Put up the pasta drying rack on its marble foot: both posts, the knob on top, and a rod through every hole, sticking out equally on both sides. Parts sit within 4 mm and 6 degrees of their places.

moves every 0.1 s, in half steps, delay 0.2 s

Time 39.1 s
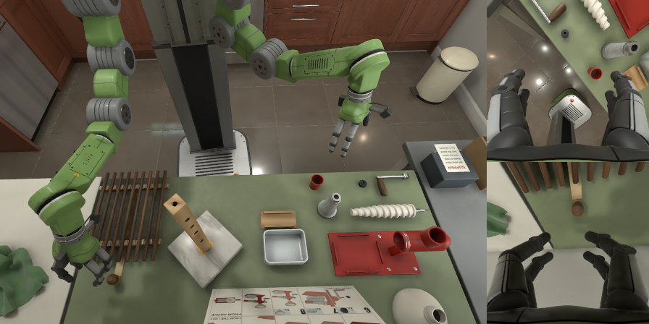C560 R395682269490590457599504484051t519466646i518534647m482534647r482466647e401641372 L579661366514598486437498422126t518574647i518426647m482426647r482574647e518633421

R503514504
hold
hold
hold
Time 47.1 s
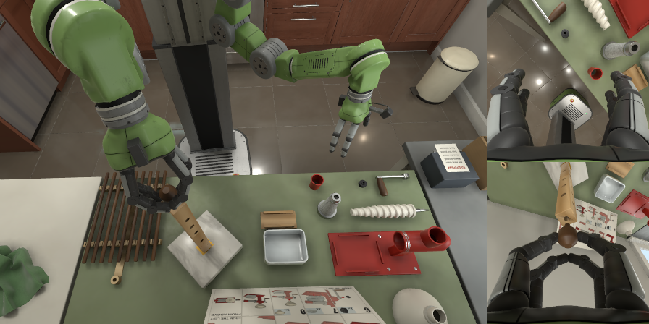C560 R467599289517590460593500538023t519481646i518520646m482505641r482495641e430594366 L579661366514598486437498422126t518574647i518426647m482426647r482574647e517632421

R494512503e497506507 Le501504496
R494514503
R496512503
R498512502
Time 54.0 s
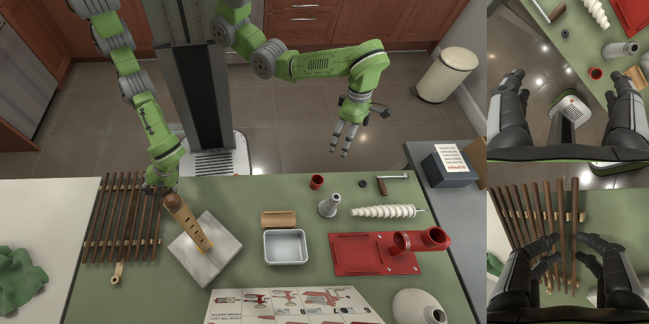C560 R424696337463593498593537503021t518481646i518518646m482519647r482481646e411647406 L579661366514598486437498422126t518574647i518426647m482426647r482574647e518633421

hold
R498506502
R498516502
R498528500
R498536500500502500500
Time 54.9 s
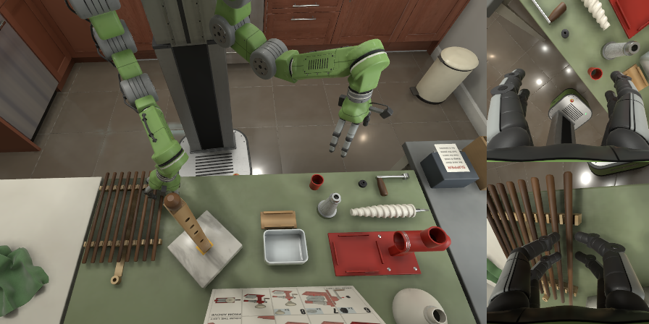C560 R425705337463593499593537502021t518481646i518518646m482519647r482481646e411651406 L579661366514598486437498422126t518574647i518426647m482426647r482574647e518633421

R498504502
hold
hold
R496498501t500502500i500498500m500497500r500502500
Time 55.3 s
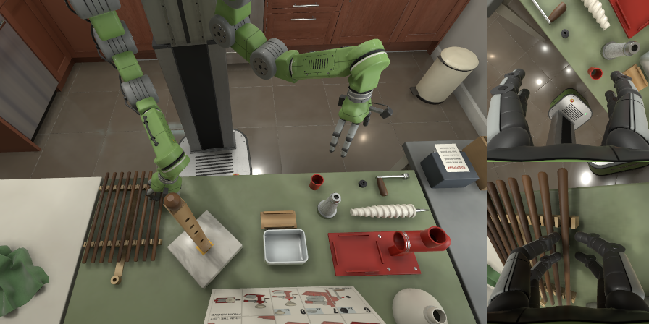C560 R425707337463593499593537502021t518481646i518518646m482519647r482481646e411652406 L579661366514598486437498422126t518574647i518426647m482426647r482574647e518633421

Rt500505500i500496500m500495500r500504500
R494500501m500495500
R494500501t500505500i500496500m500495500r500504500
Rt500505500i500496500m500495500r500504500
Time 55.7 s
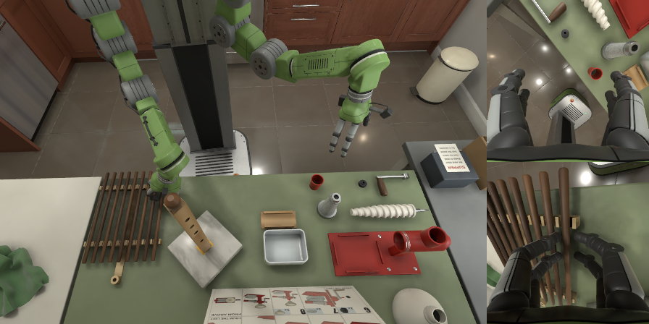C560 R424707337463593499593537502015t518485646i518516646m482516647r482484646e411652406 L579661366514598486437498422126t518574647i518426647m482426647r482574647e518633421

Rt500505500i500496500m500495500r500504500
Rt500499500i500496500m500499500r500504500
Rt500501499i500499500m500498499r500501500
Rt500505498i500494498m500493497r500505498
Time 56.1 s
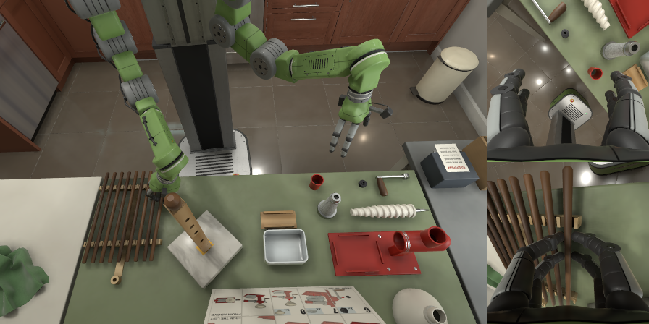C560 R424707337463593499593537502010t518487647i518513647m482513647r482487647e411652406 L579661366514598486437498422126t518574647i518426647m482426647r482574647e518633421

Rt500509497i500490496m500488495r500509496
R498498502
R498490502r500509496
R498478502m500490496e502486498
R504466501
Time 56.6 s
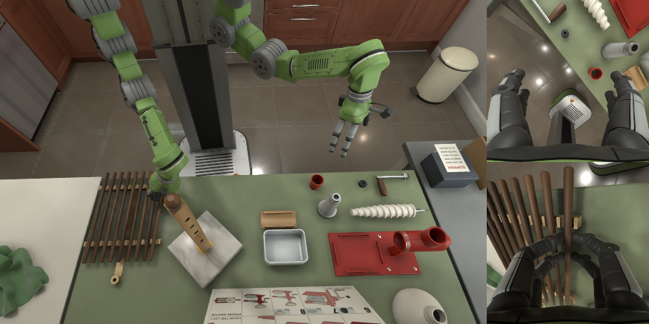C560 R424706337463593499593537502007t518489647i518512647m482511647r482488646e411652406 L579661366514598486437498422126t518574647i518426647m482426647r482574647e518633421

R515456504498504498500i500490496
R540464510495510493500
R565474515494516487500
R586484521491520483500
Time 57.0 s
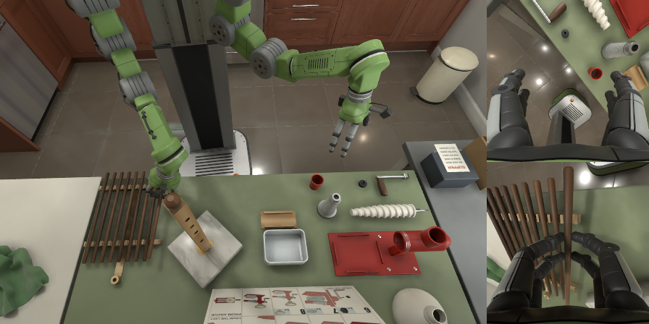C560 R430698338466594498594534497007t518489647i518512647m482511647r482488646e412648406 L579661366514598486437498422126t518574647i518426647m482426647r482574647e518632421

R599488530491524481500
R602486535489524481500
R601482537489524479500
R601478537490524475500
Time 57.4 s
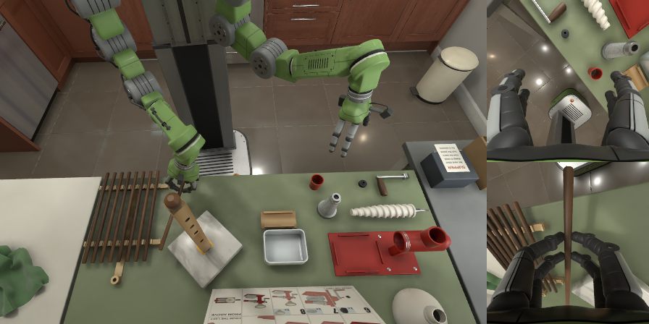C560 R449695343476597496595523481007t518489647i518512647m482511647r482488646e417649405 L579661366514598486437498422126t518574647i518426647m482426647r482574647e518632421

R598474536490524473500
R596472532490524473500
R595472524490524471500
R591472513490524471500
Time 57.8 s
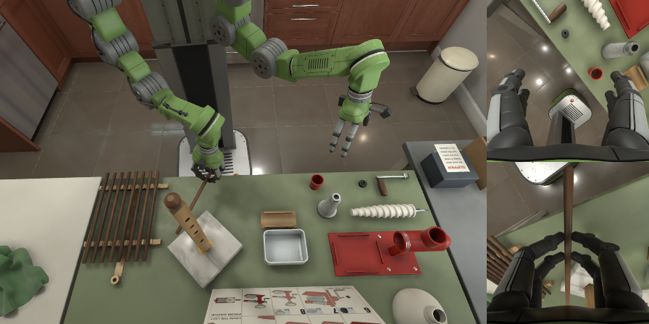C560 R474690351495599490592501460007t518489647i518512647m482511647r482488646e422651406 L579661366514598486437498422126t518574647i518426647m482426647r482574647e518632421

R588472505489524469500
R586474493489524469500
R586474481489524469500
R580476466491522469500
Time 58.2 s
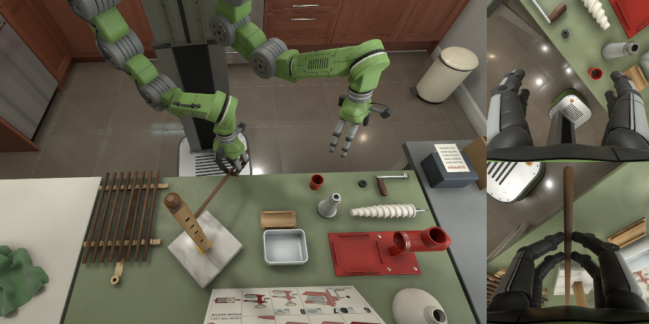C560 R495684350513597481581479445007t518489647i518512647m482511647r482488646e429653405 L579661366514598486437498422126t518574647i518426647m482426647r482574647e517632421

R570480457492520471500
R546486455492516477500
R520490461496510484500
R502494471
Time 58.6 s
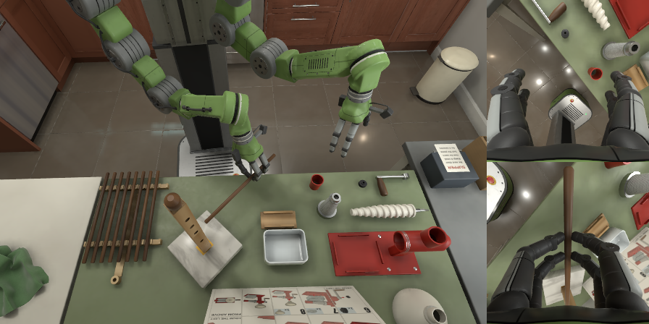C560 R508681341526593474568463437007t518489647i518512647m482511647r482488646e434651401 L579661366514598486437498422126t518574647i518426647m482426647r482574647e517632421

R492496485497500496500
R491498493
R496498499
hold
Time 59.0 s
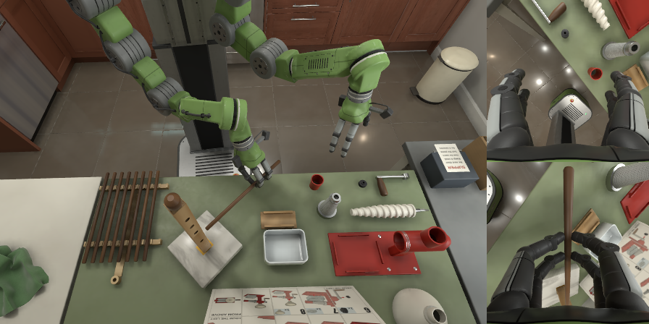C560 R508680338528592473567461436007t518489647i518512647m482511647r482488646e434651400 L579661366514598486437498422126t518574647i518426647m482426647r482574647e517632421

hold
R496498499498498500500
R493498495
R493496493498496500500
R493496495498496502500
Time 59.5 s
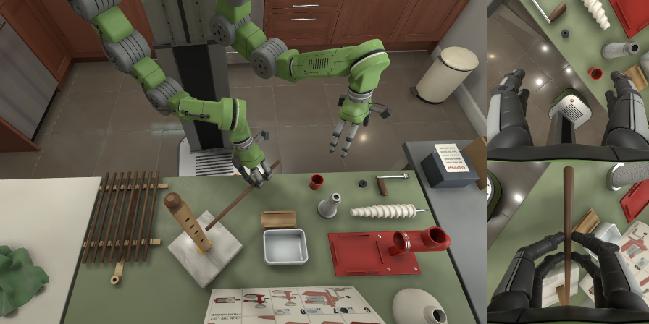C560 R507680337528592473567461437007t518489647i518512647m482511647r482488646e434651400 L579661366514598486437498422126t518574647i518426647m482426647r482574647e517632421

hold
R496498501
hold
hold
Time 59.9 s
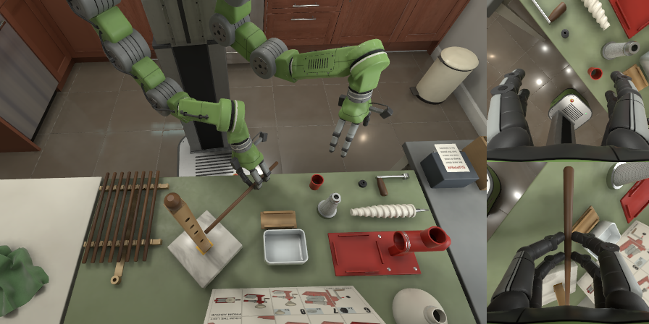C560 R506680336528592473569461439007t518489647i518512647m482511647r482488646e434651399 L579661366514598486437498422126t518574647i518426647m482426647r482574647e517632421

R498500500
R496500499
R493500495
R491500493
R484498488i500489495m500491497r500508497
R479498483
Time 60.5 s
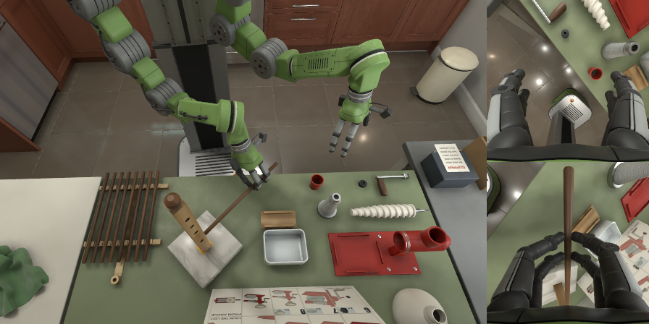C560 R506681335528592473569461439007t518489647i518512647m482511647r482488646e433651399 L579661366514598486437498422126t518574647i518426647m482426647r482574647e517632421

R475498480
R472498474500498500500
R465498467
R460498462
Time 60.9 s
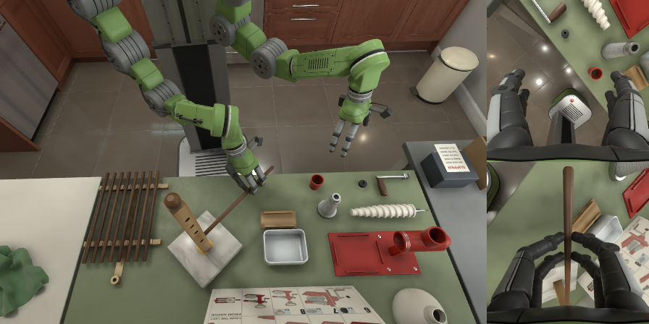C560 R501680331528592473569461439007t518489647i518512646m482511647r482488646e431651397 L579661366514598486437498422126t518574647i518426647m482426647r482574647e517632421

R455498456
R452498453
R450498453
R450498453
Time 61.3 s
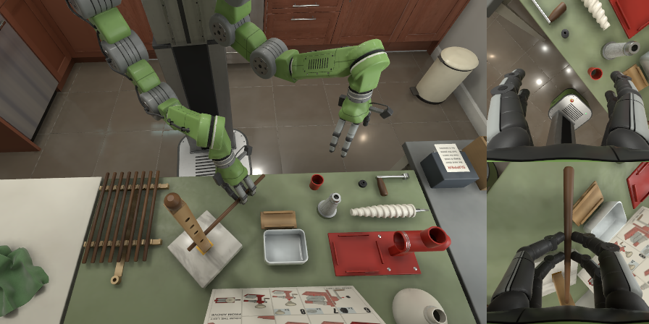C560 R491680321528592473569461439007t518489647i518512646m482511647r482488646e428651393 L579661366514598486437498422126t518574647i518426647m482426647r482574647e517632421

R452498453
R452498453
R455498458
R462498463
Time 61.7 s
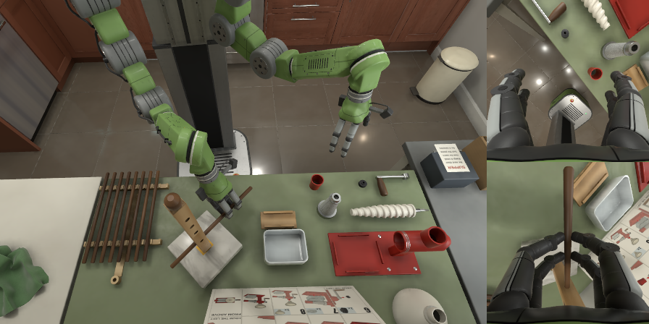C560 R482680311528592473569461439007t518489647i518512646m482511647r482488646e425649388 L579661366514598486437498422126t518574647i518426647m482426647r482574647e517632421

R472498474
R484498486500500498500
R493498495
hold
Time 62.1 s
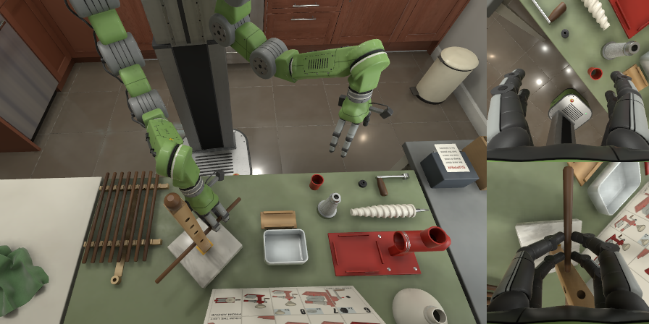C560 R475680304529592473569461439007t518489647i518512646m482511647r482488646e423648385 L579661366514598486437498422126t518574647i518426647m482426647r482574647e517632421

hold
Rt500505498i500492497m500493498r500507498
Rt500502499i500497499m500498499r500502499
Rt500499500i500501500m500501500r500499500
Rt500499500i500501500m500501500r500499500
Rt500498500i500502500m500502500r500498500
Rt500498500i500502500m500502500r500498500
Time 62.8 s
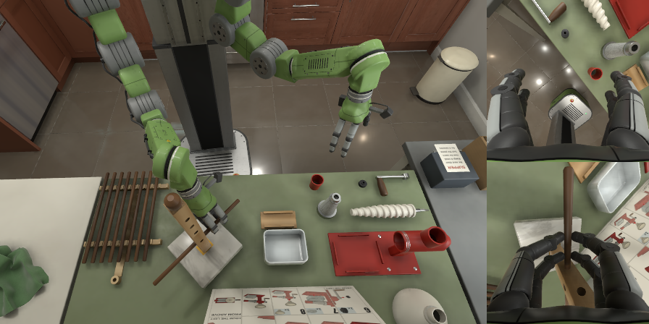C560 R475680304529592473569461439012t518486647i518515647m482513647r482485646e423648385 L579661366514598486437498422126t518574647i518426647m482426647r482574647e517632421

Rt500494500i500505500m500507500r500494500
Rm500506500r500495500
Rr500497500
hold
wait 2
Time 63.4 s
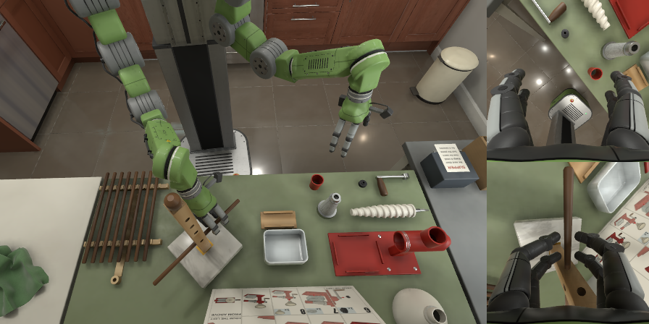C560 R475680304529592473569461439022t518481647i518519647m482519647r482481646e423648385 L579661366514598486437498422126t518574647i518426647m482426647r482574647e517632421

R497490507
R494478511
R492460515
R491446520
R492430517
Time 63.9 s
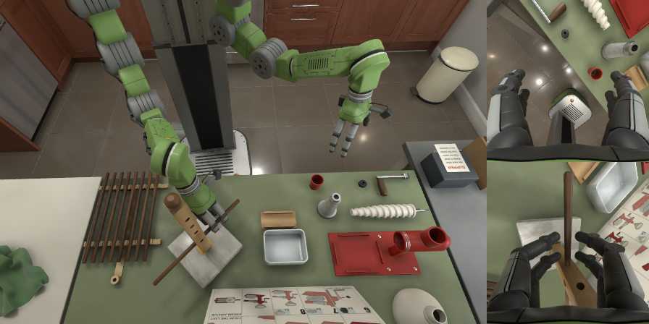C560 R474676305529592473569460439022t518481647i518519647m482519647r482481646e422648385 L579661366514598486437498422126t518574647i518426647m482426647r482574647e517632421

R496422513
R497434507
R498456502
R498478498
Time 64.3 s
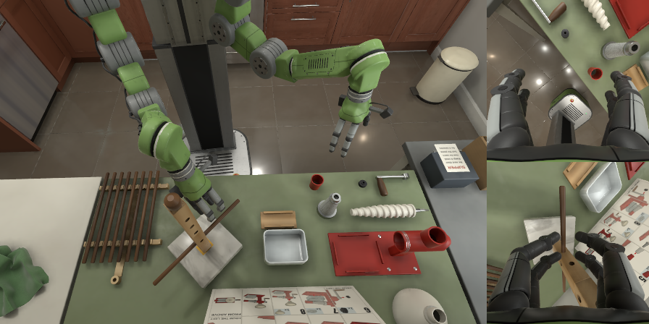C560 R474661308529592473569460439022t518481647i518519647m482519647r482481646e424644383 L579661366514598486437498422126t518574647i518426647m482426647r482574647e518632421

R498492500
hold
hold
hold
hold
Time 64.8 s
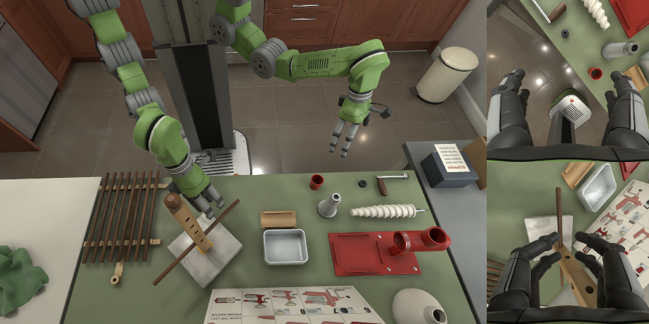C560 R474658308529592473569461439022t518481647i518519647m482519647r482481646e424642382 L579661366514598486437498422126t518574647i518426647m482426647r482574647e517632421

B498503500
B493511500
B486522500
B479532500
B472541500
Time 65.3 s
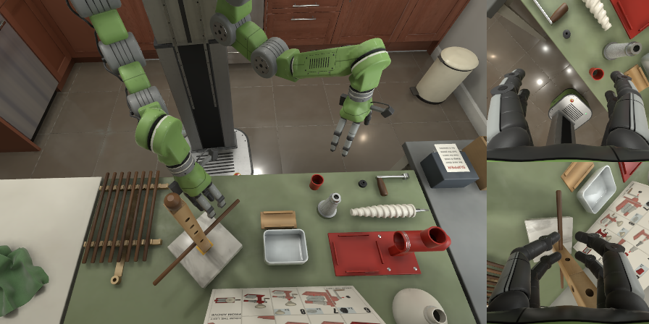C560 R476659310529592474569461439022t518481647i518519647m482519647r482481646e429642386 L582661368515598487437499422126t518574647i518426647m482426647r482574647e522632424

B468548500
B466551500
B467551500
B469548500
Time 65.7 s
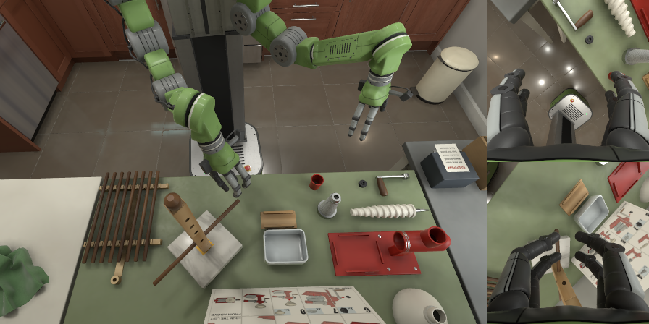C560 R499658329529592473569461439022t518481647i518519647m482519647r482481646e447642401 L604661387514598486437498422126t518574647i518426647m482426647r482574647e540632440

B472543500
B477534500
B484524500
B492513500
